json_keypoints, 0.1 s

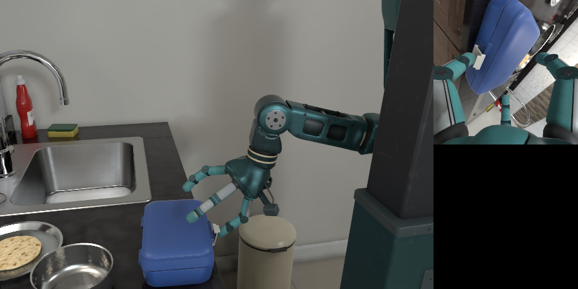R 131 322 100, 7 77 -63, 6 63 77, 118, tips 0 -68 152, 58 34 153, -58 34 153. Camera -542 452 525, 90 -21 -38, -22 -97 2
{"arm": {"points": [122.7, 229.2, 176.6, 127.0, 277.9, 47.0, 134.6, 365.3, 153.9], "thumb": [0.0, -67.8, 152.3], "index": [58.3, 33.6, 152.7], "middle": [-58.4, 33.7, 152.7]}}

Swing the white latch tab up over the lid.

{"arm": {"points": [123.0, 237.5, 177.5, 127.3, 285.8, 47.6, 134.8, 373.8, 154.9], "thumb": [0.0, -68.0, 152.5], "index": [58.8, 33.4, 152.7], "middle": [-58.9, 33.5, 152.7]}}
